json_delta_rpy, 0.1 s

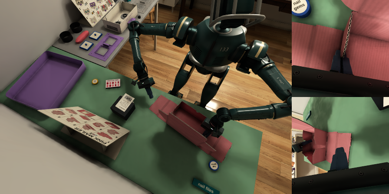R 457 -202 851, 39 67 -63, 22 -74 -64, 0. L 506 203 801, 42 -5 -91, -14 -99 -2, 3. Base. Camera 849 40 1720, -38 -28 -88, -53 85 -4

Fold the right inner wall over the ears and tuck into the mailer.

{"right": {"position": {"x": -0.5, "y": 0.9, "z": -9.3}}, "left": {"position": {"x": -0.1, "y": 0.6, "z": 0.6}, "rotation": {"roll": -1.5, "pitch": 0.1, "yaw": 0.0}, "grip": 0.00}}
